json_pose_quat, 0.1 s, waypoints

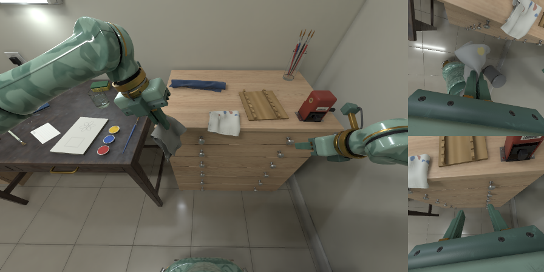R 473 -336 892, 58 8 -81, 17 -99 2, 50. L 471 112 983, 1 -30 -95, -1 -95 30, 3. Base. Head 0 50. Camera 177 0 1287, 64 0 -77, 0 -100 0
{"right": {"position": [0.473, -0.336, 0.892], "rotation": [0.014, -0.947, -0.083, -0.309], "gripper": 0.050}, "left": {"position": [0.471, 0.112, 0.983], "rotation": [0.151, 0.988, -0.003, 0.004], "gripper": 0.003}, "base": [0.000, 0.000, 0.000], "head": [0.002, 0.874]}

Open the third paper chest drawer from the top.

{"right": {"position": [0.496, -0.359, 0.856], "rotation": [0.008, -0.921, -0.045, -0.388], "gripper": 0.058}, "left": {"position": [0.482, 0.096, 0.984], "rotation": [0.134, 0.991, -0.002, 0.003], "gripper": 0.004}, "base": [-0.001, 0.000, 0.000], "head": [-0.003, 0.874]}
